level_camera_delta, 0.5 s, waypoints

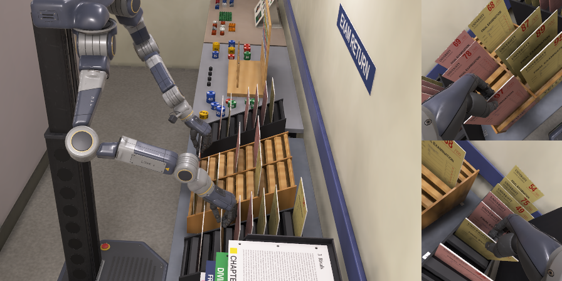R 66 1064 1243, 0 100 0, 100 0 5, 0, tips 15 38 125, 21 53 126, 4 53 125, -13 50 122, -28 51 109. L -9 1115 1722, 0 100 -1, -97 1 24, 0, tips 15 -39 124, 21 -54 126, 5 -52 123, -12 -48 121, -28 -51 110. Base. Camera 2014, 2 53 85, 100 -3 0

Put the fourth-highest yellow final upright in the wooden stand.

R501494500500498500499t501511496i500492497m501497498r501497499l500498500 L501500500500500500500t500501500i500499500m500499500r500499500l500499500 B500500500
